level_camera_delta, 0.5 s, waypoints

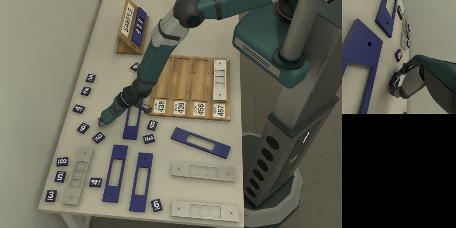R -255 1195 827, -40 83 38, -69 -1 -72, 22, tips 14 20 124, 15 70 125, 6 44 65. Base. Camera 1989, 0 81 58, 100 0 0

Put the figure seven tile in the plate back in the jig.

R515477506509491509485t501506499i501494500m500501498 B500500500
